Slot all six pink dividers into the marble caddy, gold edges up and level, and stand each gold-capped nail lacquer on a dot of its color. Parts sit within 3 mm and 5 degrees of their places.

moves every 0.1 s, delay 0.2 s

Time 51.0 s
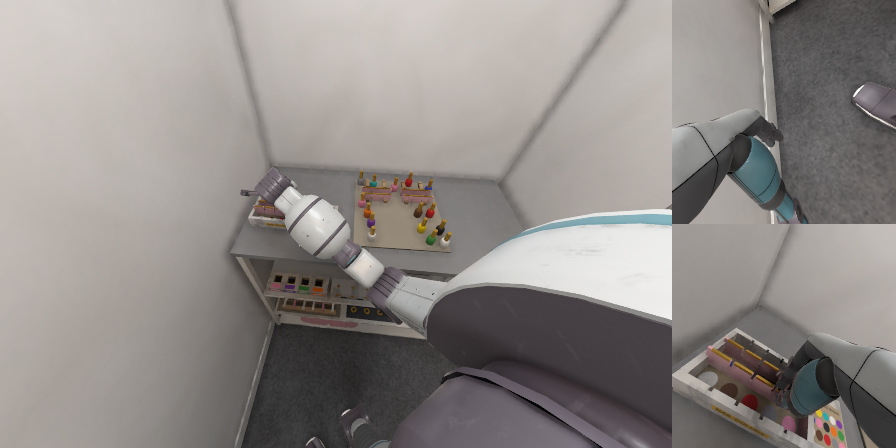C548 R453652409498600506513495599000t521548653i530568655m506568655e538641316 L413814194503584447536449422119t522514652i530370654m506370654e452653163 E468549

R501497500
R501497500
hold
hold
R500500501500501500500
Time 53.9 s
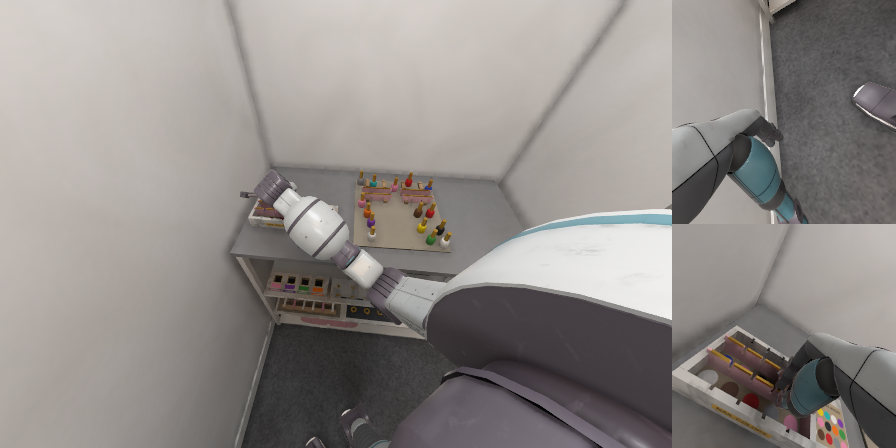C548 R453654410499600506514494599002t522546654i530568655m506569655e537641316 L413814194503584447536449422119t522514652i530370654m506370654e452653164 E468549

R500492500t500499500i500502500m500502500
R500486500t500495500i500505500m500505500
R501483500i500506500
R510481504499500500500t500497500i500504500
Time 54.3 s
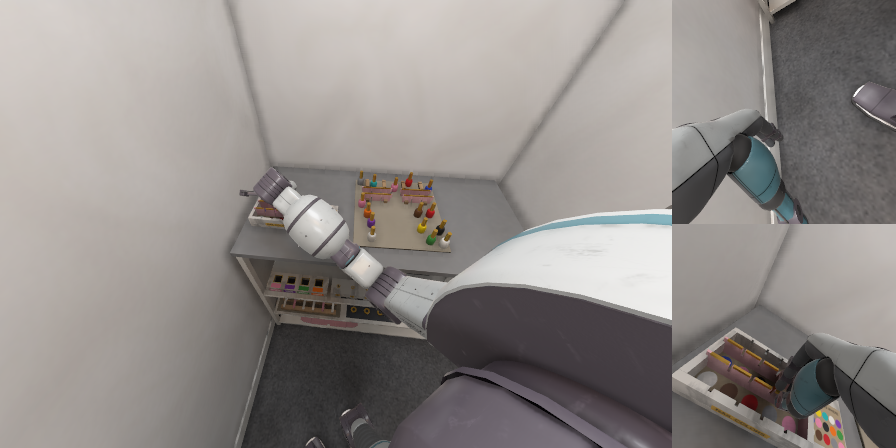C548 R453651409499600506514494599006t521545654i530571655m506572655e536641316 L413814194503584447536449422119t522514652i530370654m506370654e452653163 E468549

R521483508
R535485513e524496509
R545489516499499500500e533496508
R550492518e535497506
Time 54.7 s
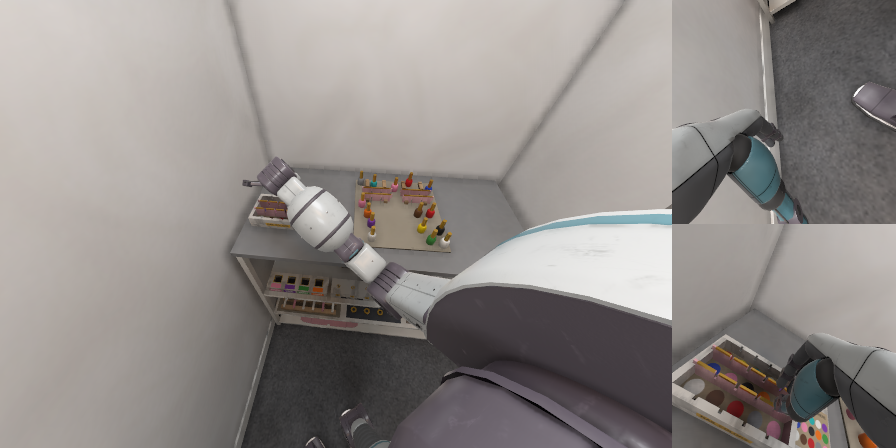C548 R461644412499600505514495599013t521541654i530575655m506575655e541639320 L414814194503584447536449422119t522514652i530370654m506370654e452653164 E468549

R550495518e535497504
R550497518499500500500
R550497519
R551498519499499500500
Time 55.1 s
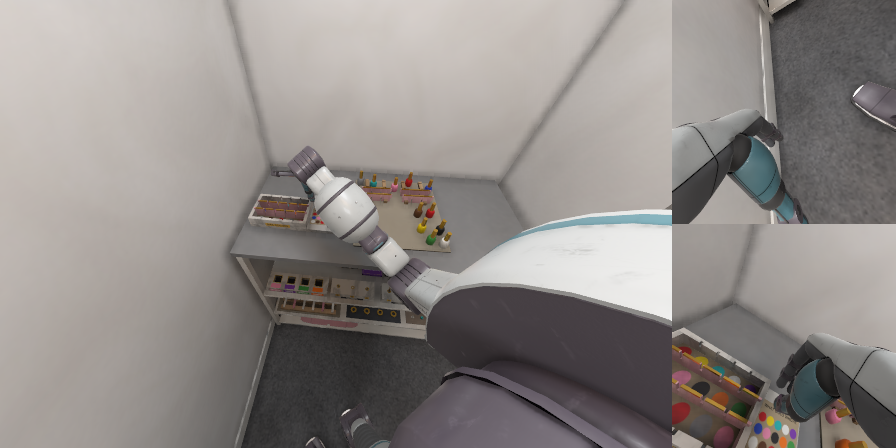C548 R482641420499600504512496599013t521541654i530575655m506575655e556638321 L414814194503584447536449422119t522514652i530370654m506370654e452653163 E468549

R551500518499499499500
R551500518
R550501518499500500500
R550502518e533491499
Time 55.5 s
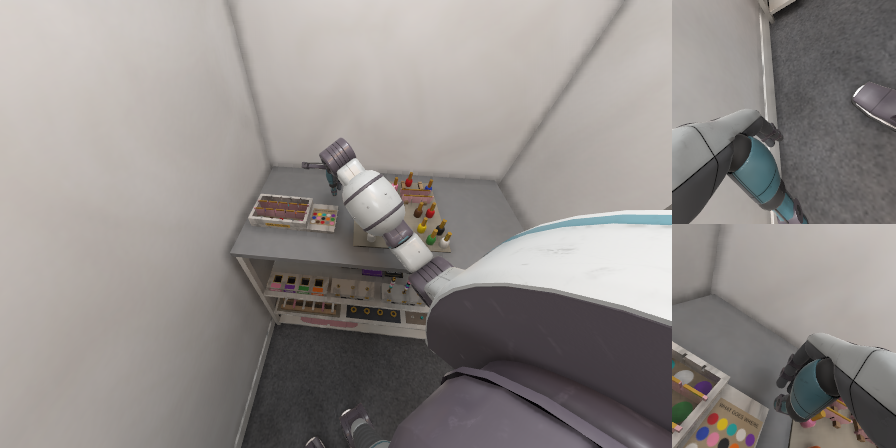C548 R503641427500600503511497599013t521541654i530575655m506575655e570636321 L413814194503584447536449422119t522514652i530370654m506370654e452653163 E468549

R550502519
R550503518500499499500
R550506518499499499500
R550506518
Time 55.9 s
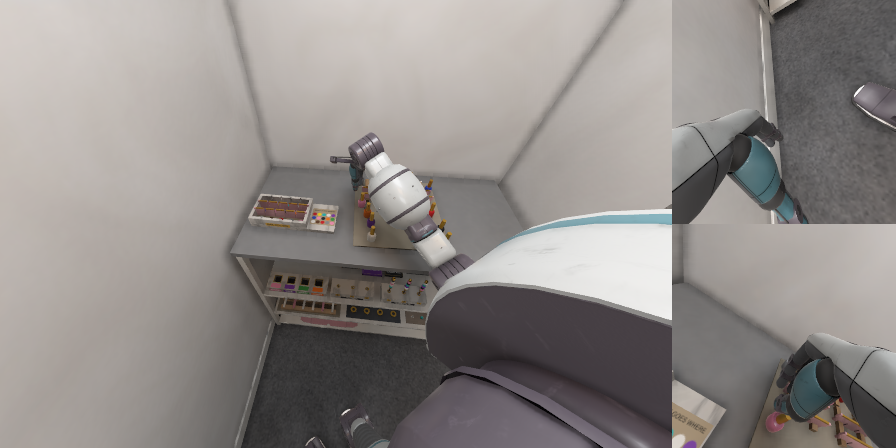C548 R524642435500600502511498599013t521541654i530575655m506575655e583632321 L413814195503584447536449422119t522514652i530370654m506370654e451653164 E468549

R549507518500500500500
R547510517500499500500
R544513516
R534513512500500500500
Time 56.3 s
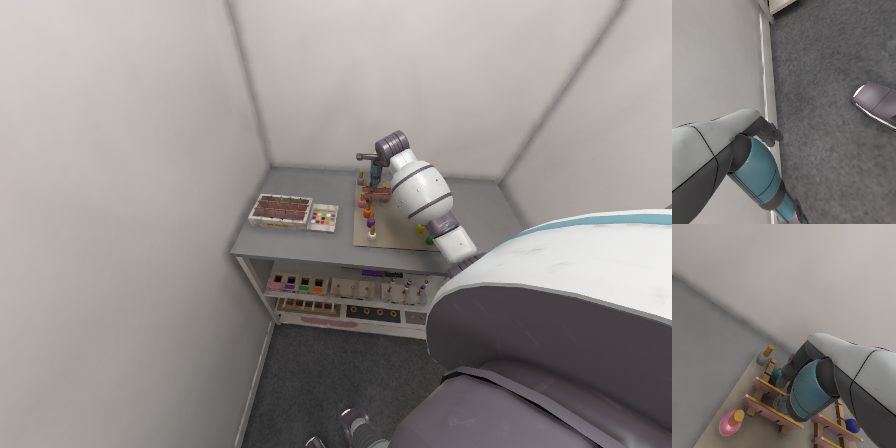C548 R545646442500600500510500600013t521541654i530575655m506575655e593628319 L413814195503584447536449422119t522514652i530370654m506370654e452653164 E468549

R521514507
R509509503
hold
hold
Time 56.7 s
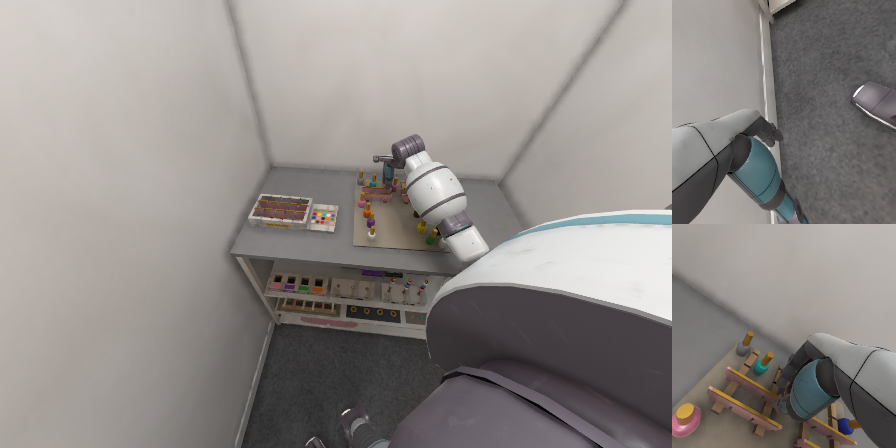C548 R556651446500600500510500600013t521541654i530575655m506575655e596627318 L413814194503584446536449422119t522514652i530370654m506370654e452653164 E468549

hold
R500508500
R500514500
R500516499
